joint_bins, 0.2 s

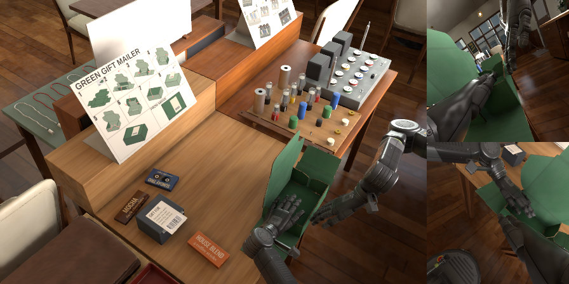R joints 77 21 -77 120 62 -92 80, 347 28 862, -37 6 -93, 90 29 -34, 29, tips 56 104 74, 27 143 97, 4 153 102, -17 145 98, -40 123 86. L joints 52 33 -50 74 113 -65 -65, 513 86 784, -10 -44 -89, -17 89 -43, 29, tips 54 -104 74, 27 -143 97, 4 -153 102, -17 -142 101, -40 -123 85. Torso joints 230. Base. Camera 307 773 1858, 43 -56 -70, -79 -61 0

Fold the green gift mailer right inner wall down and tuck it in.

125 144 130 142 131 131 119 78 128 128 128 128 128 128 128 128 128 128 128 128 128 128 128 128 128 128 128 128 128 128 78 128 128 128 128 128 128 128 128 128 128 128 128 128 128 128 128 128 128 128
